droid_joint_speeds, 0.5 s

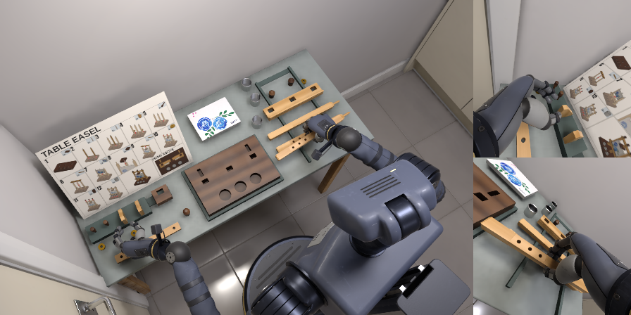R joints -18 31 0 138 7 -78 28, 392 -300 80, 8 -10 -99, 99 -13 10, 16, tips 16 31 125, 23 63 125, 7 62 126, -10 41 57, -22 41 52. L joints -5 28 -7 110 -23 -56 126, 557 375 85, 83 -18 -53, -21 -98 0, 26, tips 15 -27 124, 24 -67 125, 6 -67 125, -10 -40 66, -21 -39 60. Torso joints 674. Base. Camera 105 339 1405, 28 -27 -92, -67 -74 1

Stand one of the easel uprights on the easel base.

[0.44, -0.06, -0.59, -0.03, -0.55, 0.01, -0.26, 0.98, 0.000, 0.000, 0.000, 0.000, 0.000, 0.000, 0.000, 0.000, 0.000, 0.001, 0.003, -0.002, -0.001, 0.002, -0.002, 0.00, 0.00, 0.00, 0.00, 0.00, 0.00, 0.00, 0.73, 0.000, 0.000, 0.000, 0.000, 0.000, 0.000, 0.000, 0.000, 0.000, 0.000, 0.000, 0.000, 0.000, 0.000, 0.000, 0.000, 0.000, 0.000, 0.000]
